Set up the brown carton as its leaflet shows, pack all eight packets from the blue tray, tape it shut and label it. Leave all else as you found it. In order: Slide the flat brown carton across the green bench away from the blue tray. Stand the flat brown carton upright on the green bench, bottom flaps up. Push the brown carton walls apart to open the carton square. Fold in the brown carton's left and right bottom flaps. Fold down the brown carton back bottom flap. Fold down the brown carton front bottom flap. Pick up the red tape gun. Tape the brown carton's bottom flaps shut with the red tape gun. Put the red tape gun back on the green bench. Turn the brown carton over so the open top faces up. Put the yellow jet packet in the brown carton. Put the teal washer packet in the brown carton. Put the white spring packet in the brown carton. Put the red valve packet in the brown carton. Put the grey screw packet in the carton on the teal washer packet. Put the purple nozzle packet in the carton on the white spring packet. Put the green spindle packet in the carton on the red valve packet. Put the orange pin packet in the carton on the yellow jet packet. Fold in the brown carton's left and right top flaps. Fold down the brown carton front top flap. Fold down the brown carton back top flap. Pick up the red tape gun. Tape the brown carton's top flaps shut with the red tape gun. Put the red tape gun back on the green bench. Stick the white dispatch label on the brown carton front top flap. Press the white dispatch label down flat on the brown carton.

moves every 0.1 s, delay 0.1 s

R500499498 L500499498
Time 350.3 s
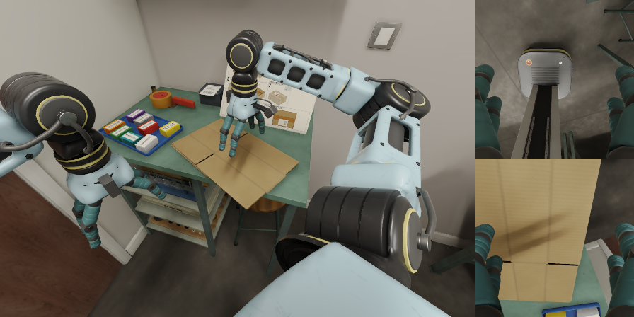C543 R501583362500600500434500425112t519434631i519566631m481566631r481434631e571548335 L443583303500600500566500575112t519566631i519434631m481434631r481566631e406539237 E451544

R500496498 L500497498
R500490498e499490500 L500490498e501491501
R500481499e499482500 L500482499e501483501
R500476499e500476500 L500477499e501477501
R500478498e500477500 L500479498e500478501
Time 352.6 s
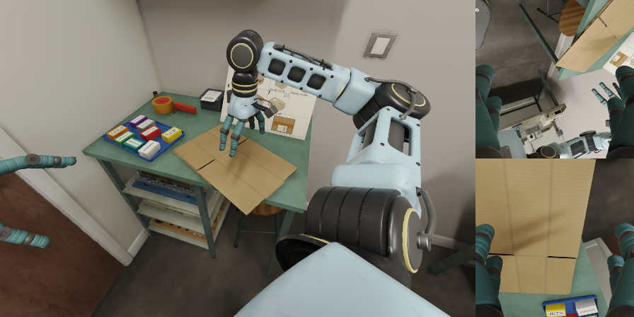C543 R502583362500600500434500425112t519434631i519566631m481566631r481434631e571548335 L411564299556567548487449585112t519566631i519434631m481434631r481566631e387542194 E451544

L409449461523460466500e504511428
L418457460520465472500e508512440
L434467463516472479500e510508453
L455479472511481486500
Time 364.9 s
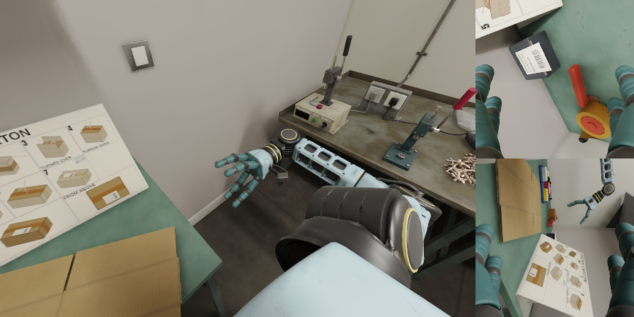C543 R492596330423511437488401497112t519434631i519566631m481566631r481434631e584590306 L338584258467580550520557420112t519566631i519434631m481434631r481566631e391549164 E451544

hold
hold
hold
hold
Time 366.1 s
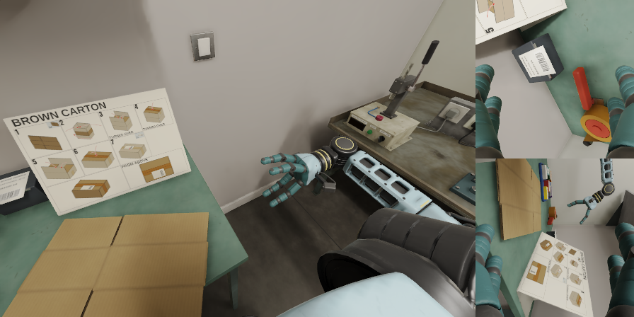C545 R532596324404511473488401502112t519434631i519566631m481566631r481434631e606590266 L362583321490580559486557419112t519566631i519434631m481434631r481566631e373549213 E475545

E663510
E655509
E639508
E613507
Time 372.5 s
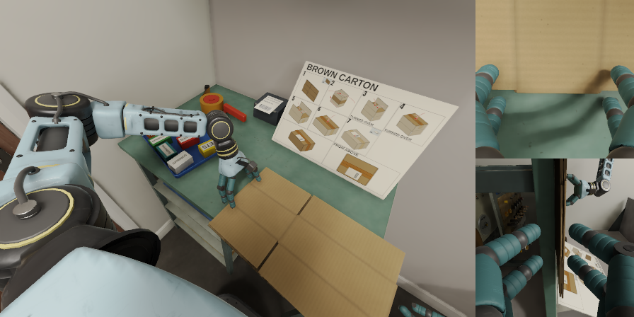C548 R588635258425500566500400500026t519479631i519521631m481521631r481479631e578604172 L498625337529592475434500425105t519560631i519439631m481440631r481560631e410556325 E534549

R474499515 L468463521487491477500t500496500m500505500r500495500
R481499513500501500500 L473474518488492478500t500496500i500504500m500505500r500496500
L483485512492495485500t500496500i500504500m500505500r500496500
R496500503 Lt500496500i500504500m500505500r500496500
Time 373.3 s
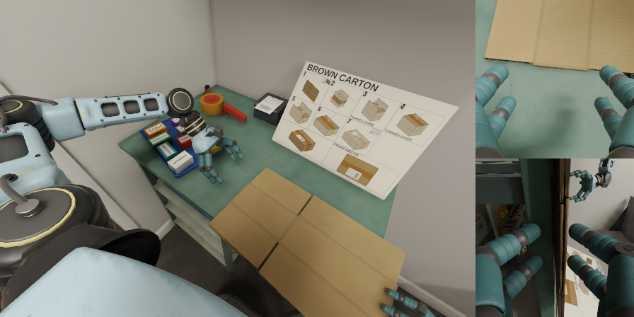C548 R580635263426500567500400500026t519479631i519521631m481521631r481479631e575606172 L489613344555576466442505418084t519549631i519449631m481451631r481551631e400554316 E534549

Lt500496500i500504500m500505500r500496500e499504498
Re500500500 Lt500496500i500504500m500505500r500496500e499512497
Lt500495500i500504500m500505500r500496500
Lt500495500i500504500m500505500r500496500e498514496
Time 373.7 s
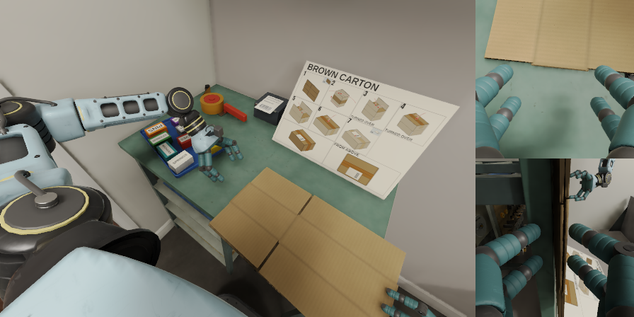C548 R580635263426500567500400500026t519479631i519521631m481521631r481479631e576606171 L489612344555576466442505419075t519545631i519453631m481457631r481546631e400556316 E534549

Lt500495500i500504500m500505500r500496500e499514496
Lt500495500i500504500m500505500r500495500e499521495
Lt500495500i500504500m500505500r500495500e500530493
Lt500495500i500505500m500505500r500495500e502536492
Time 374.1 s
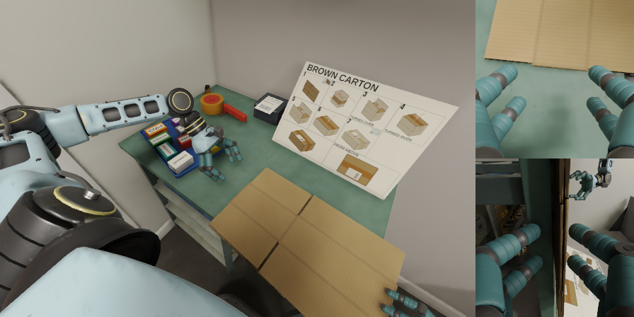C548 R580635263426500567500400500026t519479631i519521631m481521631r481479631e575606172 L489613344555576466442505419064t519538631i519458631m481462631r481541631e400562315 E534549

Lt500495500i500505500m500505500r500495500e505543490
Lt500495500i500505500m500505500r500495500e510551488
Rt500505500i500495500m500495500r500505500 L497498501499498498500t500495500i500505500m500505500r500495500e514555485
L488493507495496490500t500495500i500505500m500505500r500495500e508545480
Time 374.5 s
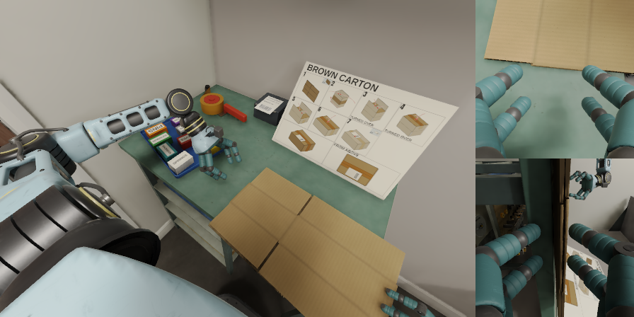C548 R580635263426500567500400500026t519479631i519521631m481521631r481479631e576606172 L489613344555576466442505419053t519532631i519463631m481468631r481536631e402577311 E534549

Rt500505500i500495500m500495500r500505500 L478486513490493482500t500495500i500505500m500505500r500495500e502533477
Rt500505500i500495500m500495500r500505500 L471482518487491476500t500495500i500505500m500505500r500495500
Rt500505500i500495500m500495500r500505500 L468479520485489473500t500494500i500505500m500505500r500495500
Rt500505500i500495500m500495500r500505500 L468478520485489472500t500494500i500505500m500505500r500495500
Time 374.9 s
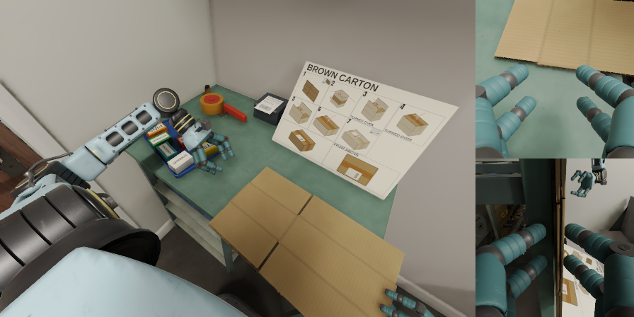C548 R580635263426500567500400500013t519486631i519515631m481515631r481485631e576606172 L483608348571560464450507414041t519526631i519468631m481473631r481531631e403587304 E534549

Rt500505500i500495500m500495500r500505500 L468478520485489471500t500494500i500505500m500505500r500494500
Rt500505500i500495500m500495500r500505500 L468478520485490471500t500494500i500506500m500505500r500494500
Rt500505500i500500499m500500499r500505500 L469478520485490471500t500494500i500506500m500505500r500494500
Rt500500499r500503500 L471479519486490473500t500494500i500506500m500505500r500494500
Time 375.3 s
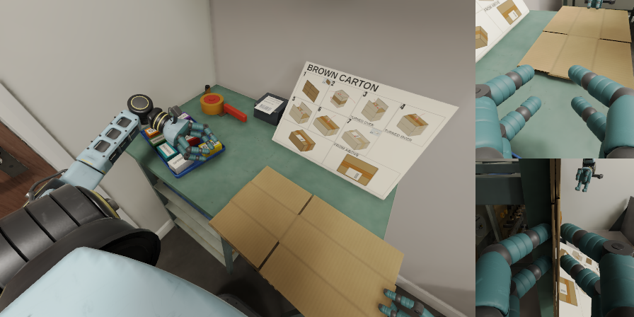C548 R580635263426500567500400500005t519491632i519512632m481512632r481490631e576606172 L472601355590528466463505407028t519518631i519474631m481479631r481524631e405593300 E534549

Rt500506497i500488495m500488495r500509496 L475482517488491476500t500494500i500506500m500505500r500494500
Rt500511494i500478490m500478490r500516491 L484487511492494484500t500494500i500506500m500505500r500494500
Rt500515492i500473486m500473486r500522487 L492492505t500494500i500506500m500505500r500494500
R500500499t500515492i500476487m500475487 Lt500494500i500506500m500505500r500494500
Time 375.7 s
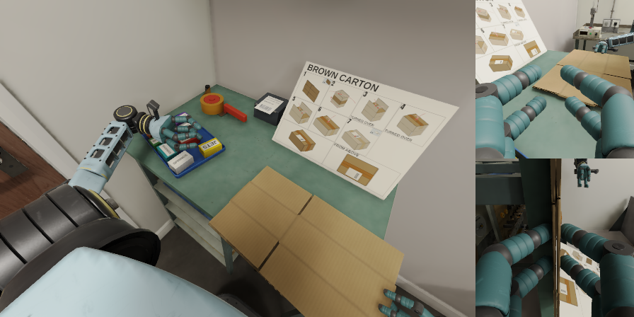C548 R580635263426500567500400500002t519492631i519511631m481511631r481492631e576606172 L465595360596502473473500404013t519511631i519481631m481485631r481517631e408596299 E534549

Ri500476488m500476488 Lt500494500i500506500m500505500r500494500
Li500506500m500505500r500494500
Li500506500m500505500r500494500
Li500506500m500505500r500494500
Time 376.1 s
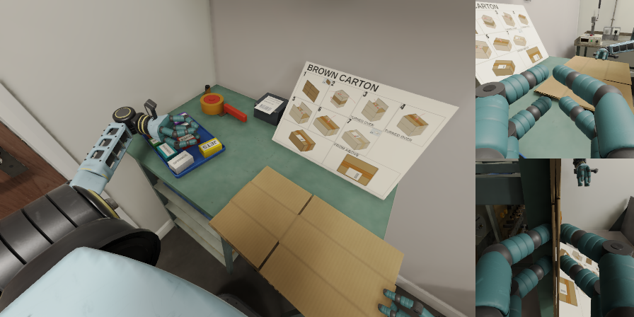C548 R580635263426500567500400500002t519492630i519510631m481510631r481492631e576606172 L465595361596500473473500404000t519505631i519488631m481490631r481510631e408597299 E534549

Li500506500m500505500r500494500
L501499498t500499499i500503499m500502499r500498499
Lt500495497i500508496m500507496r500493496
Lt500496498i500505497m500505497r500495497
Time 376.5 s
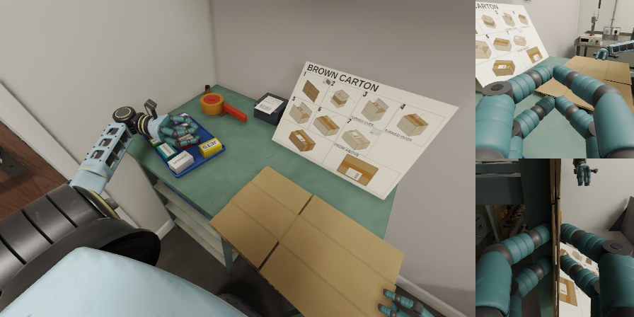C548 R580635263426500567500400500002t519492630i519510631m481510631r481492631e576606172 L465595361596500473473500404000t519505631i519492632m481493631r481507632e408597299 E534549

Li500506498m500505498r500494498
L500499499i500506498
Lm500505498
Li500505498r500495498
R500495499497500503500
R500486499492500507500 Lm500505498
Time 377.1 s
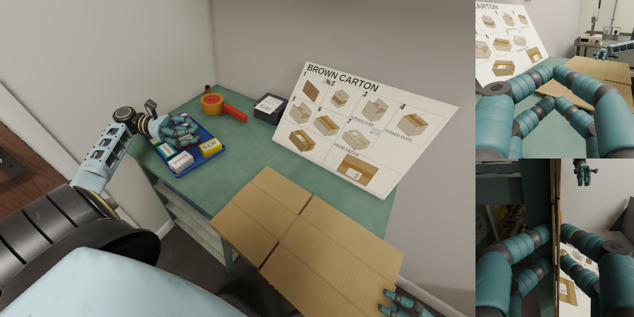C548 R580635263426500567501400500002t519492630i519510631m481510631r481492631e576606172 L465595361596500473473500404000t519504631i519492631m481493631r481506631e408597299 E534549

R500478499487499511500e509488489
R500474500485499513500e512486489 Lt500497499r500496498
R500474502484498514500e514486492
R500474505484497515500e515489497 L500499499
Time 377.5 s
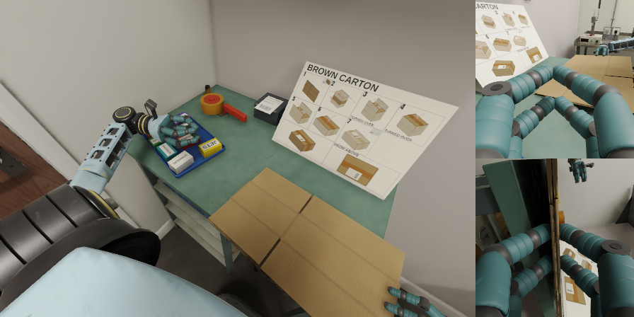C548 R580628264425501567513402516002t518491630i519509631m481511631r481493631e579602168 L465595361596500473473500404000t519505631i519492631m481494631r481506631e408597299 E534549

R499475510484496515500e517491502 Li500504498
R499475514484495515500 Lt500498499m500504498
R499475518483495514500
R499475521482494514500
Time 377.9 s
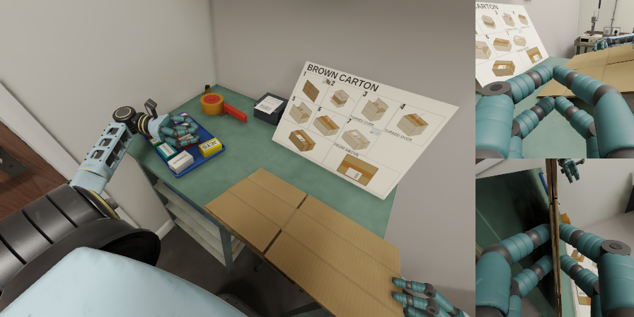C548 R580620268422500563528410534002t518491631i519509631m481511631r481493631e585599170 L465594361596500473473500404000t519505631i519492631m481493631r481506631e408597299 E534549

R499477523482494514500 Lt500498498i500504498
R500478526482493514500 Lr500496498
R500479528482493513500
R499480530482493512500
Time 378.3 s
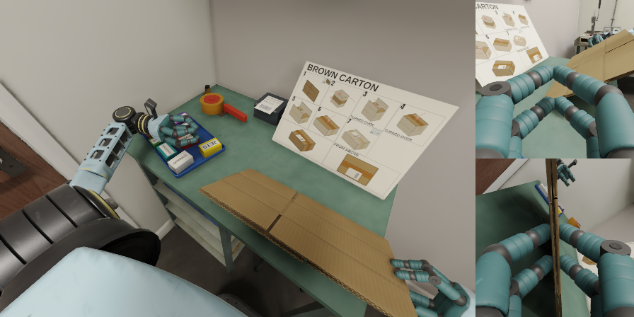C548 R579612276418500557537424554002t518491631i519509631m481511631r481493631e591599177 L465594361596501473473500404000t519505630i519492631m481493631r481506631e408597299 E534549

R499482530481494512500
R498483531481494512500
R499485531481495511500 L501501498
R499486531482495511500 L502503498r500497498
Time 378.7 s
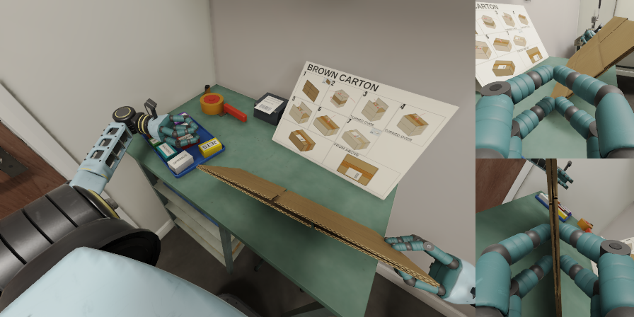C548 R579607286414500550541443571002t518491631i519509631m481511631r481493631e596599189 L465594361596501473473500404000t519505630i519492631m481493631r481506631e408597299 E534549

R499488530482496510500 L503505498
R499490529482497510500 L504506498
R498491527482498509500 L505507497m500503498
R498493525483499509500 L506508497i500503498
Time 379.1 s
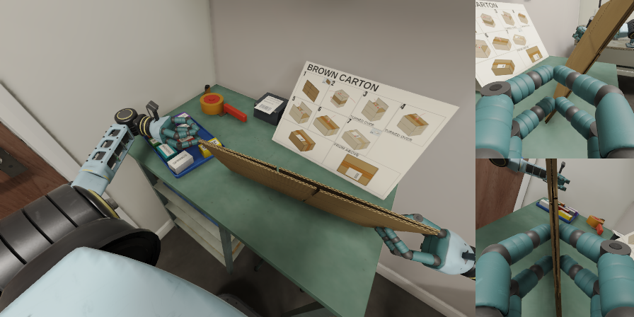C548 R578603296411500547543463582002t518491630i519509631m481511631r481493631e599599200 L466596360596500473473500404000t519505630i519492631m481494630r481507631e408597298 E534549

R499494522484500508500e505495521 L506509497t500498499
R499496519485500508500 L506509497
R499497515485501507500 L505508497
R499498511486501507500 L505507497
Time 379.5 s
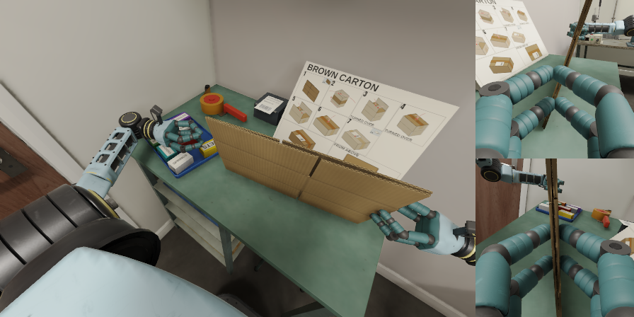C548 R578601303411500546545482587002t518491631i519509631m481511631r481493631e600597206 L468600359596500473473500404000t519505630i519492630m481493630r481507630e409599298 E534549

R500500507487501507500 L504506498
R500502503488500506500 L504505498
R499503501490500505500t500516493i500479489m500475487 L503504498
hold
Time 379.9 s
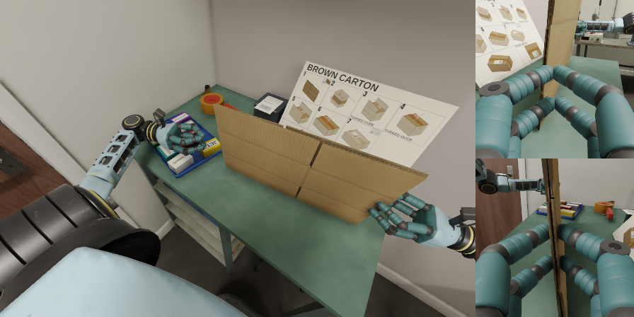C548 R578601306412500547547497588002t518490631i519508631m481511631r481493630e601597208 L469602359596500473473500404000t519505630i519492630m481493630r481507630e410599298 E534549

L501501499
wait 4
L499499500
hold
L499500500
